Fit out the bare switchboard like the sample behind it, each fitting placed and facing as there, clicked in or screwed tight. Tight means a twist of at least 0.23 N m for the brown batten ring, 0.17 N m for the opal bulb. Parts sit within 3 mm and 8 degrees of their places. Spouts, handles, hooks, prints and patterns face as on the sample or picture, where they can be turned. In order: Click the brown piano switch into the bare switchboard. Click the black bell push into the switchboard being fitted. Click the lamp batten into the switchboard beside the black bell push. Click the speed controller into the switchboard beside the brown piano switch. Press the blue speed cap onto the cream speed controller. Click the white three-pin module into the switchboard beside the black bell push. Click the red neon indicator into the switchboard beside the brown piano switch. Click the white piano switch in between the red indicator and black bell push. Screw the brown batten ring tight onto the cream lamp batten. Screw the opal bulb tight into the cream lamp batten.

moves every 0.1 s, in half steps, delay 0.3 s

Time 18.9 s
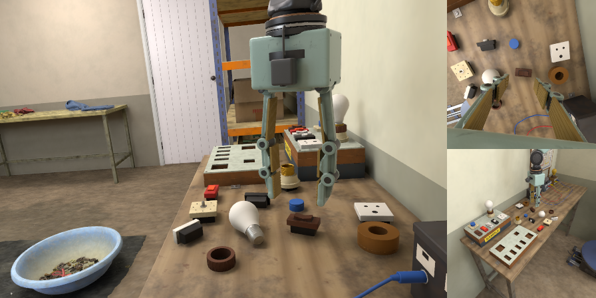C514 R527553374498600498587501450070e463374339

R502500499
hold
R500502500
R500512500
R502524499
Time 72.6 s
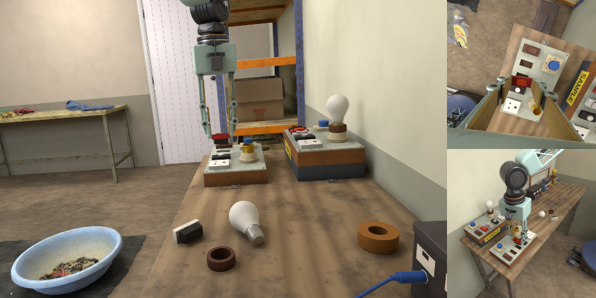C514 R493544484499600498600501507052e434404397

R504512502504502499500
hold
hold
R500512500
R500522500
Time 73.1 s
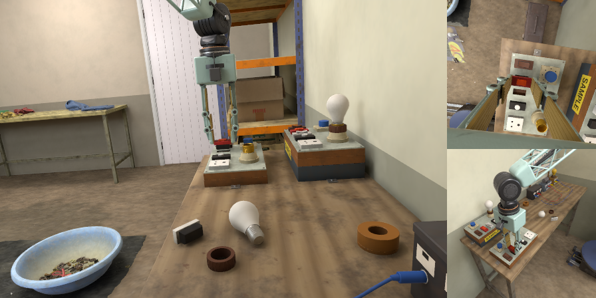C514 R493551492500600500600500494052e434417403

R501532502
R501534502
R503540500
R500538500
R503534500502500499500
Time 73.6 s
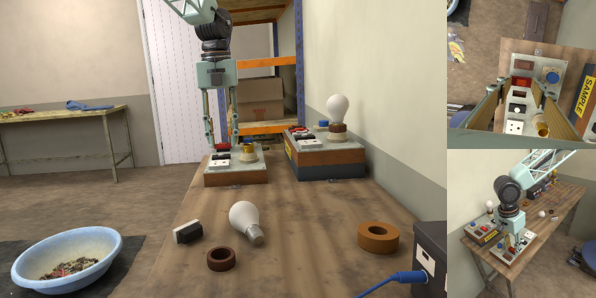C514 R493555492498600500600502494052e435420404

hold
hold
R501516502
R503500500
R503496500
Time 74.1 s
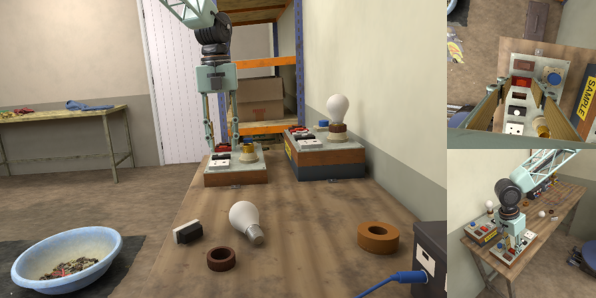C514 R493557492499600500600501494052e435422404

R503496500
hold
hold
R503496500500500500510
R503496500500500500508
hold
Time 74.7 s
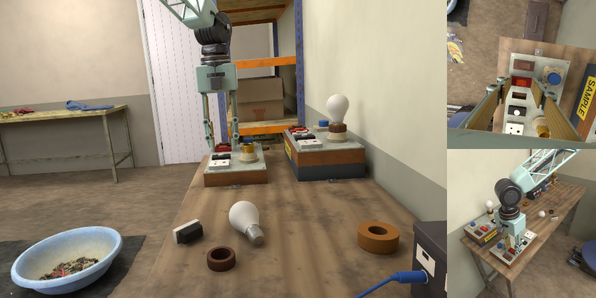C514 R493557492499600500600501494052e435421404

hold
hold
hold
R499490496499500498500
R496470488
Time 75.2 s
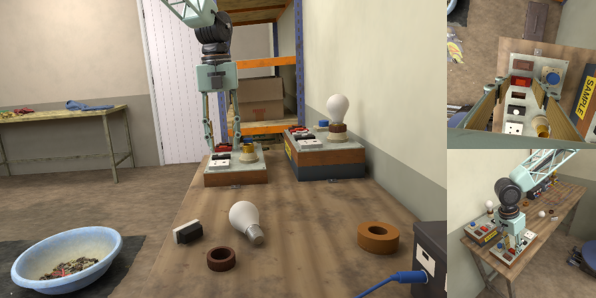C514 R494557492500600500600500494060e435420404

R490464462492496496500
R485474420485494494500
R478494392478490492500
R477498378473486488500
R474502377469482486510
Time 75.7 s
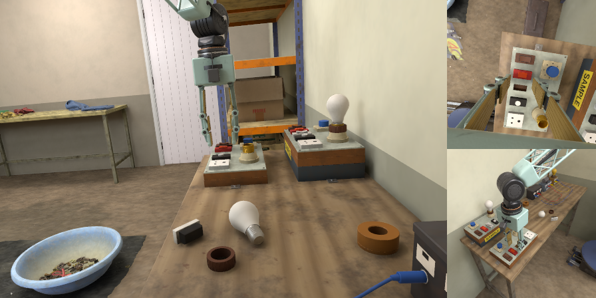C514 R492551486502600497600498496060e434414402

R474504377468478485500
R474502377468474485500
R476504379466472486500
R477502378467470488500
R477504378469468489500
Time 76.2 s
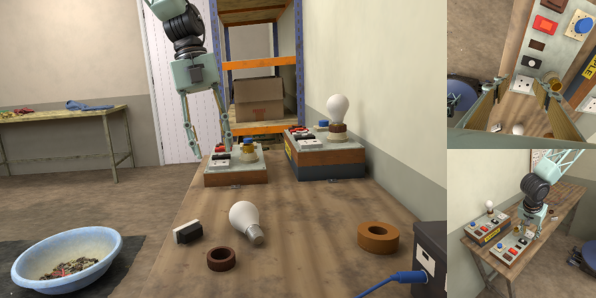C514 R486552454516596478598487514071e426395397

R474502377468468492500
R476504379469470494500
R476504379471472495500
R476504376473474498500
R476506379474476503500
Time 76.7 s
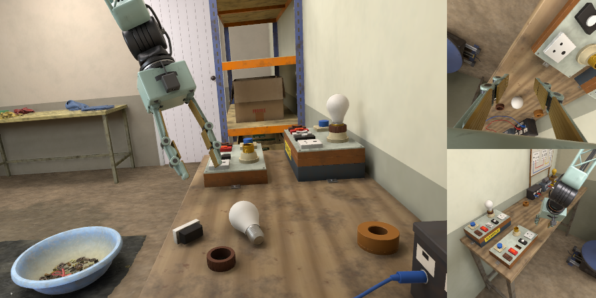C514 R480553421535586463588484546070e418384394

R477510383477482506500
R481518405481488505500
R488526440485494504500
R495524471490498503500
R498514488
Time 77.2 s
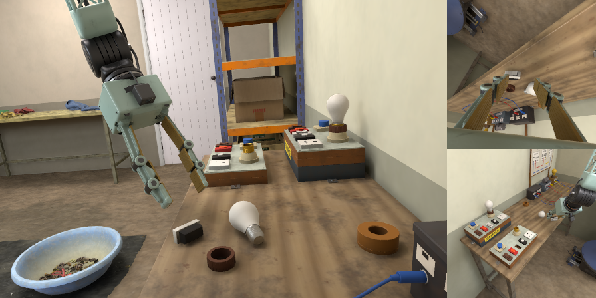C514 R473555390544579457574495567070e415378391

hold
hold
hold
R500514500
R500530500500502500500
